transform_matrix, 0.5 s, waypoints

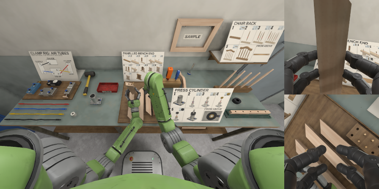R 534 -55 199, 38 0 -92, -70 -65 -30, 16, tips 18 -16 146, 18 15 146, -18 16 146, -18 -16 147. L 577 78 179, 96 15 25, 12 -99 11, 37, tips 18 26 145, 18 -27 146, -18 -27 146, -18 26 146. Base. Head 0 54. Camera 106 0 773, 59 0 -81, 0 -100 0
right matrix: 0.598 -0.704 0.383 0.534 -0.763 -0.646 0.005 -0.055 0.244 -0.296 -0.924 0.199; gripper: 0.016; thumb: 0.018 -0.016 0.146; index: 0.018 0.015 0.146; middle: -0.018 0.016 0.146; ring: -0.018 -0.016 0.147
left matrix: -0.261 0.123 0.957 0.577 0.079 -0.986 0.148 0.078 0.962 0.115 0.248 0.179; gripper: 0.037; thumb: 0.018 0.026 0.145; index: 0.018 -0.027 0.146; middle: -0.018 -0.027 0.146; ring: -0.018 0.026 0.146
base: 0.000 0.000 0.000
head: 0.001 0.944

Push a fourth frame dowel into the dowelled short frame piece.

right matrix: 0.639 -0.712 0.292 0.525 -0.658 -0.702 -0.273 -0.116 0.399 -0.017 -0.917 0.092
left matrix: -0.264 0.123 0.957 0.577 0.079 -0.986 0.148 0.078 0.961 0.115 0.250 0.179; gripper: 0.022; thumb: 0.018 -0.008 0.129; index: 0.018 0.021 0.118; middle: -0.018 0.021 0.118; ring: -0.018 -0.022 0.118
head: 0.002 0.943
